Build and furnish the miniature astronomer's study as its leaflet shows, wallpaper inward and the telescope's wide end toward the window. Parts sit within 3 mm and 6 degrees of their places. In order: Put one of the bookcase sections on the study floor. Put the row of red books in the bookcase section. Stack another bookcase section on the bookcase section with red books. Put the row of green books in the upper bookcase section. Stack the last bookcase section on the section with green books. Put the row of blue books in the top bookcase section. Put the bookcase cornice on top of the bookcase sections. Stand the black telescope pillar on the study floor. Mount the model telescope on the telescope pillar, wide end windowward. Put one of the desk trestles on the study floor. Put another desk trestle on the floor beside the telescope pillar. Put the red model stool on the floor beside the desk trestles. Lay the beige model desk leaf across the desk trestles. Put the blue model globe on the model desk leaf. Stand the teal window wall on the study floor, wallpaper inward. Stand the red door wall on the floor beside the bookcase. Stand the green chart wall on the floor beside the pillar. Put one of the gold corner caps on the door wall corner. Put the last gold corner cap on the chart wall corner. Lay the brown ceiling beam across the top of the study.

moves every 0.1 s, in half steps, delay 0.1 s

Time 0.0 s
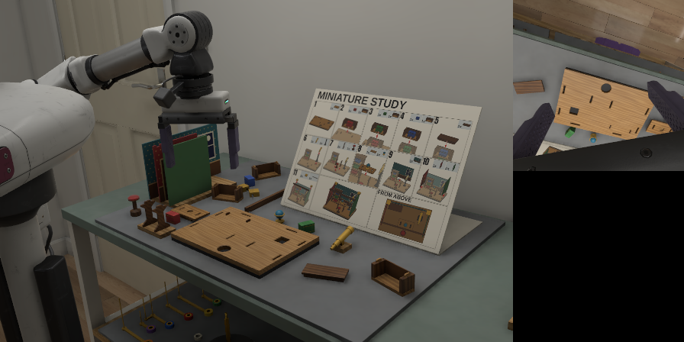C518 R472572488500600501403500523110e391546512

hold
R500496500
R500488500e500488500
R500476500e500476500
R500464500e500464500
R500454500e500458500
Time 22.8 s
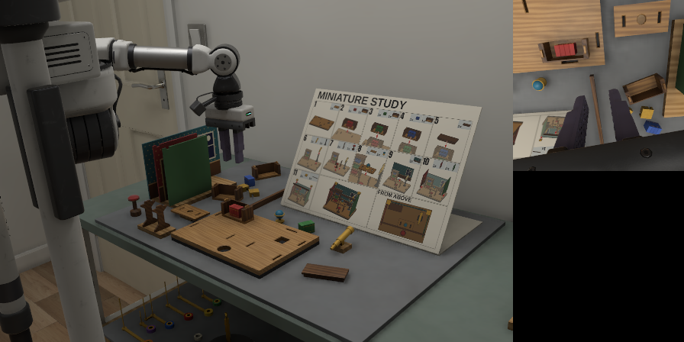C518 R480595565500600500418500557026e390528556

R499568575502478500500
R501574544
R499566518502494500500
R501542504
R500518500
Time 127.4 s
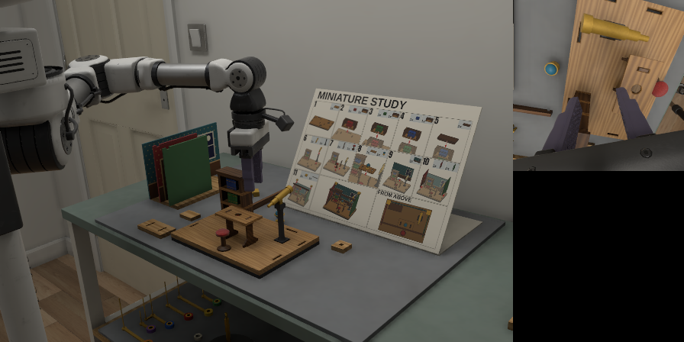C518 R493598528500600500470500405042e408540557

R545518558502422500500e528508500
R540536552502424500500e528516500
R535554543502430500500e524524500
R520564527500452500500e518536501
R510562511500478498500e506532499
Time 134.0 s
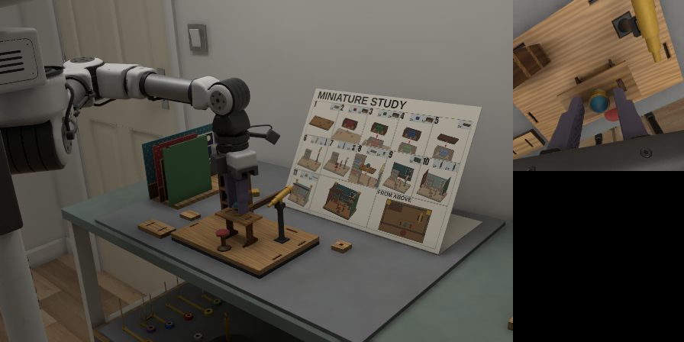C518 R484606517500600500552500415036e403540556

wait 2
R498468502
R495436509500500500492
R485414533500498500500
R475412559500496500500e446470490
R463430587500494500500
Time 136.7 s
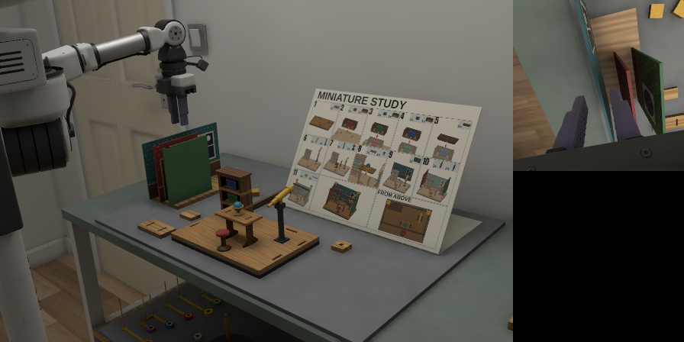C518 R443582610500600501573501431028e376536550

hold
R500518500
R500538500
R500556500
R502556498
R502554498
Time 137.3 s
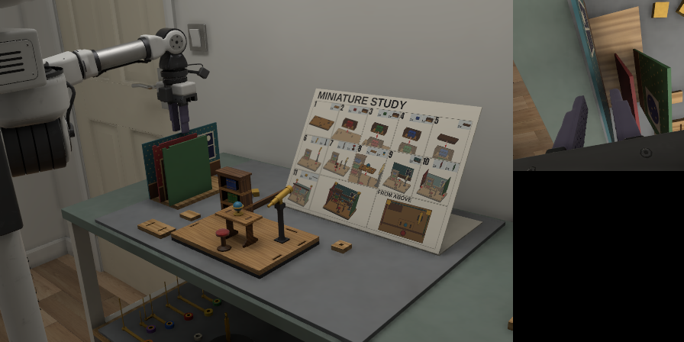C518 R443588610499600501573501431028e375539550

R500546498
R498534502
R500522500
R500510500
hold
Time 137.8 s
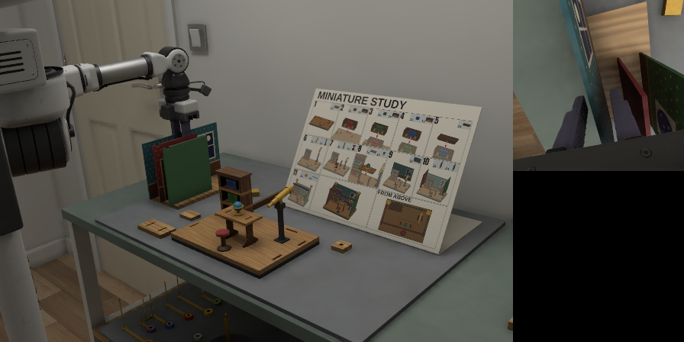C518 R443598609499600501573501431028e375545550

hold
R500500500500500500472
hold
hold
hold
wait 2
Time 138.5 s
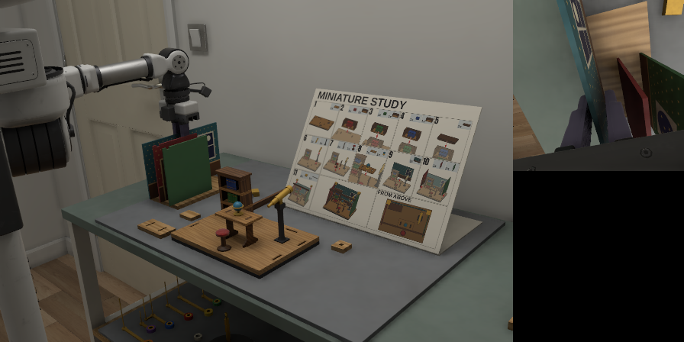C518 R443599609499600501573501431009e375545550

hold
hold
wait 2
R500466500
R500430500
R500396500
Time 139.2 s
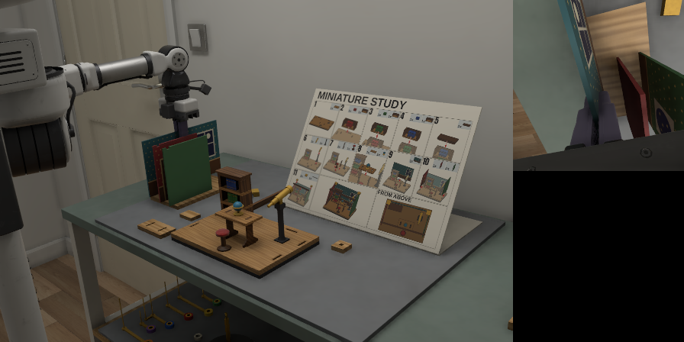C518 R443598609499600501573501431003e375544550

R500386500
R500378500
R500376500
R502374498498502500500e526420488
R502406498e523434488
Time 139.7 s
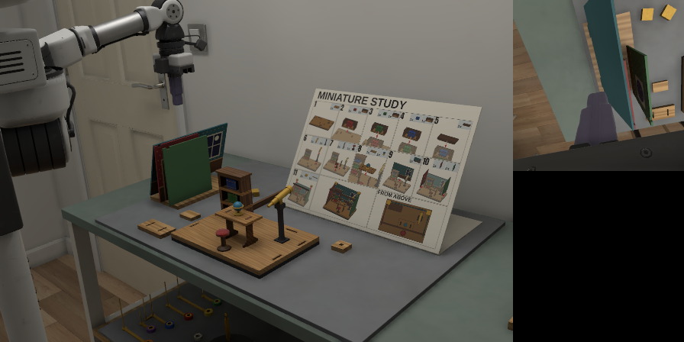C518 R443565609500600501573501431000e378529549

R502454498
hold
hold
R512518498502500502500
R526538496507500507528
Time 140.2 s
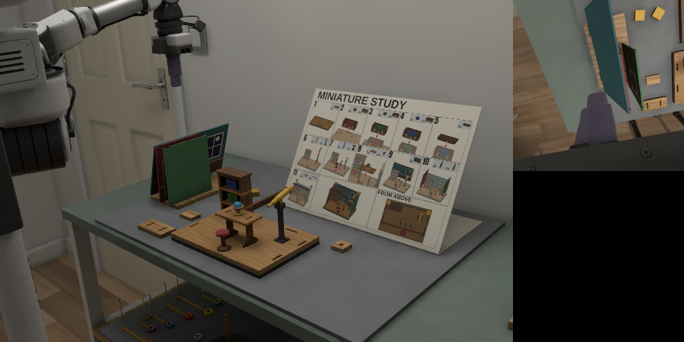C518 R443556609500600500572500431000e381521548

R540562496517500516500
R546576495524500525500
R550580494526500526500
R548576495526498526500
R542562496519498517500
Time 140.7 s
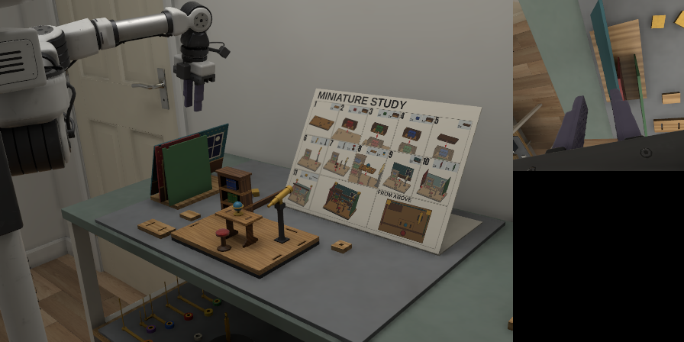C518 R454573608483597517570524433028e386523550

R532546495512500510500
R516526498
R506512497
hold
hold
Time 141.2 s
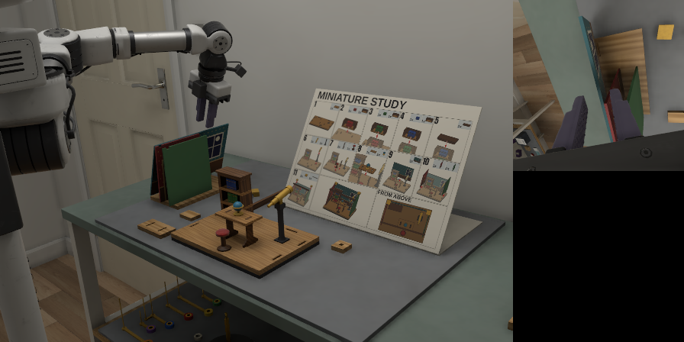C518 R459582607476594524568534435028e393525552

hold
R497518505
R491538509
R486552512
R488552514
R488550512
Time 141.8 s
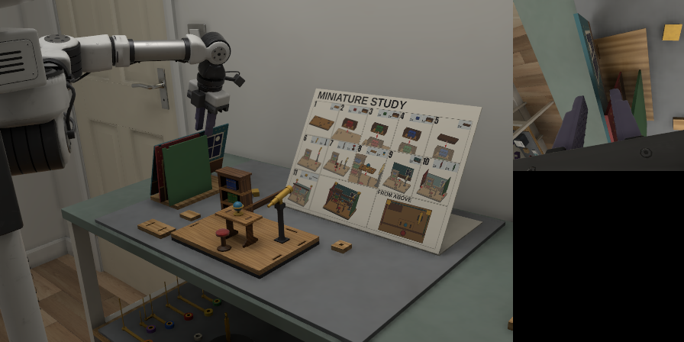C518 R457589609476594523568534435028e392528553

R490544512
R491532507
R495520505
R498508502
hold
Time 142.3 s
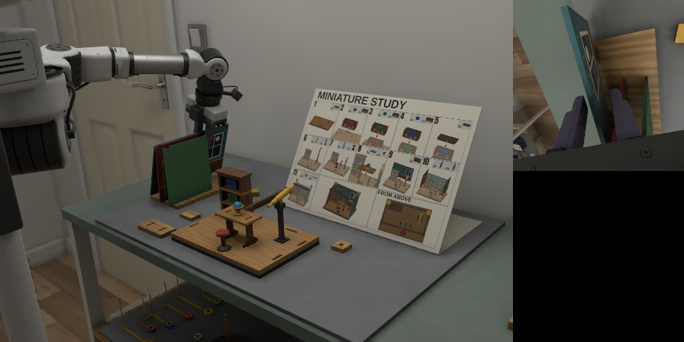C518 R455598611476594523568534435028e391532554

hold
R500500500500500500472
hold
hold
hold
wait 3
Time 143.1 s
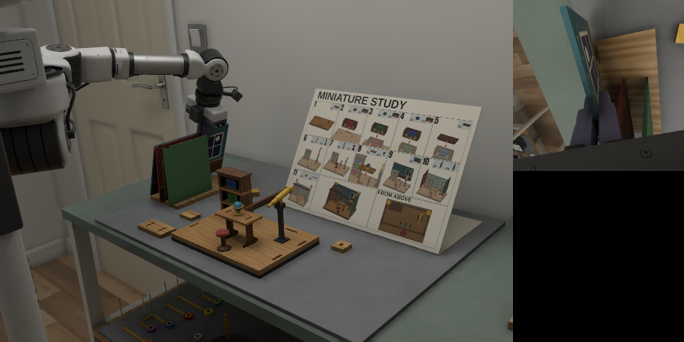C518 R455598611476594524568534435004e391533554

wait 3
R500464500
R500426500
R500390502
R500378500
R500368500
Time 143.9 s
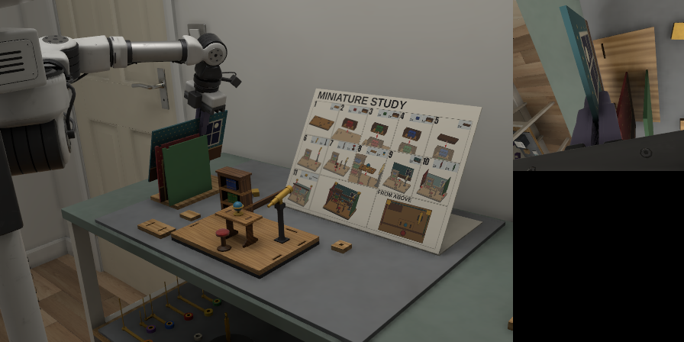C518 R455586611476594524568534435003e391527553

R502366498
R503366495500504500500
R512374484498508500500
R533406452496518499500
R555444421495530497500e500478490
